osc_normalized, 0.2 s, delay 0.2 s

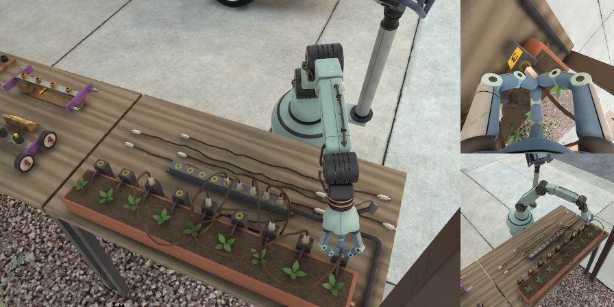R 606 281 982, 34 27 -90, 91 15 39, 3, tips 0 -9 130, 10 3 133, -9 2 133. Base. Camera 1103 230 1908, -57 -30 -77, -42 90 -3

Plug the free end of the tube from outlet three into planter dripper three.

[-0.047, 0.010, -0.004, -0.149, -0.018, 0.023, 1.00, 0.000, -0.005, 0.008, 0.021, 0.011, 0.016, -0.022, 0.008, 0.018, 0.000, 0.000, 0.000]
